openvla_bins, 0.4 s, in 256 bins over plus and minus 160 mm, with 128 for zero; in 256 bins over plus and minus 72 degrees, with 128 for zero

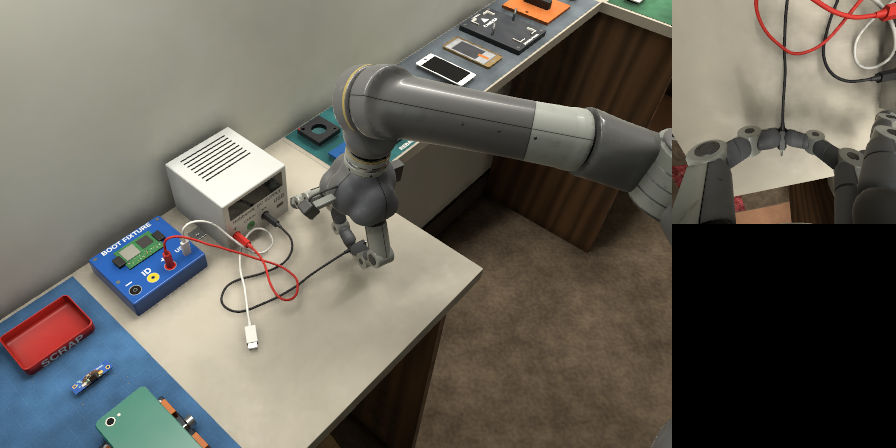R 26 36 952, -8 66 74, -54 -66 53, 3, tips 0 -16 158, 30 119 162, 0 11 160, -30 115 165. Camera 754, 0 -68 -74

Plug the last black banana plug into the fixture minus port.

128 123 123 128 128 128 0 128 130 127 128 127 129 128 125 127 128 126 129
